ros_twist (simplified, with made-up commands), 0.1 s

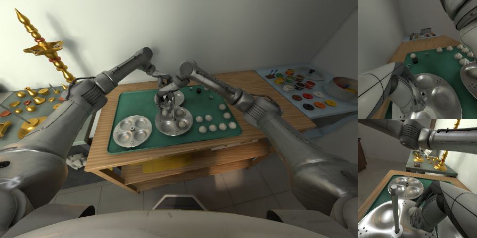R 558 82 83, -41 4 -91, 10 99 0, 15, tips 15 29 134, 17 71 135, 7 48 70, -11 45 62. L 745 84 56, -36 -19 -91, -47 88 0, 24, tips 14 -23 135, 17 -78 136, 7 -47 80, -11 -43 71. Camera 134 2 536, 63 1 -78, 2 -100 0

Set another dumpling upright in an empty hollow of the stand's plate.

right_twist: {linear: {x: -0.008, y: -0.006, z: -0.020}, angular: {x: 0.00, y: 0.00, z: 0.00}}
right_gripper: {position: 0.000}
right_thumb: {thumb_x: 0.000, thumb_y: 0.000, thumb_z: 0.000}
right_index: {index_x: 0.000, index_y: 0.000, index_z: 0.000}
right_middle: {middle_x: 0.000, middle_y: 0.000, middle_z: 0.000}
right_ring: {ring_x: 0.000, ring_y: 0.000, ring_z: 0.000}
left_twist: {linear: {x: 0.000, y: 0.000, z: 0.000}, angular: {x: 0.00, y: 0.00, z: 0.00}}
left_gripper: {position: 0.024}
left_thumb: {thumb_x: 0.000, thumb_y: 0.000, thumb_z: 0.000}
left_index: {index_x: 0.000, index_y: 0.000, index_z: 0.000}
left_middle: {middle_x: 0.000, middle_y: 0.000, middle_z: 0.000}
left_ring: {ring_x: 0.000, ring_y: 0.000, ring_z: 0.000}
